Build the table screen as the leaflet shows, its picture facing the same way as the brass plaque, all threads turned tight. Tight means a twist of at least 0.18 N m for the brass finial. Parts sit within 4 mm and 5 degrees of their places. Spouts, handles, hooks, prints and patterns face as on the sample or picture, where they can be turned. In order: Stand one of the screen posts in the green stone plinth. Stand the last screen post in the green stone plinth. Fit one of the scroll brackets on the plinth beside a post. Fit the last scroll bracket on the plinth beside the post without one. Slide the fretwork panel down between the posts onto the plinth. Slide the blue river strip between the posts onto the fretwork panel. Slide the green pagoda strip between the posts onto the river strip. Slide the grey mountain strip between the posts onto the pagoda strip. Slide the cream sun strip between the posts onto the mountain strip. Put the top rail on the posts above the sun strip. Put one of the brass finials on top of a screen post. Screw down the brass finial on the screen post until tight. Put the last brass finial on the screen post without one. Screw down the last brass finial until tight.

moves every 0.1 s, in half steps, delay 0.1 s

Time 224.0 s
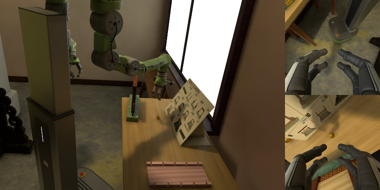C525 R545670595499600499450499414025t518479647i518521646m482520647r482479647e493599540 L386671672526585455413501452024t519520646i518480647m482480646r482520647e382600626

R509588491503470499500
R502566496503482499500
R499544497
R498520499
hold
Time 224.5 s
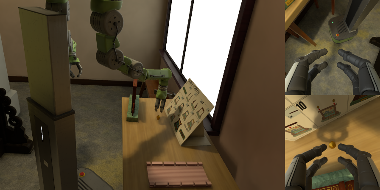C525 R548690593499600500471499404026t518479647i518521646m482520647r482479647e496603542 L386671672526585455413501452024t519520646i518480647m482480646r482520647e382600626

hold
hold
R501516498501502498500
R501534498
R501550498
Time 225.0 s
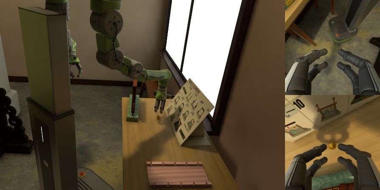C525 R548692593500600500470500405026t518479647i518521646m482520647r482479647e496603542 L385671672526585455413501452024t519520646i518480647m482480646r482520647e382600626

R501554498
R499546497
R499528497501500498500
R499512497
hold
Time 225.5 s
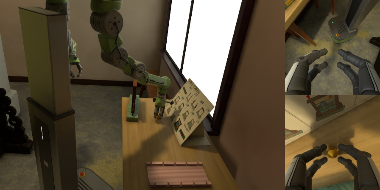C525 R548704593500600500470500405026t518479647i518521646m482521647r482479647e500604545 L386671672526585455413501452024t519520646i518480647m482480646r482520647e382600626

hold
hold
Rt500503500i500498500m500497500r500503500
Rt500505500i500496500m500495500r500505500
Rt500505500r500505500
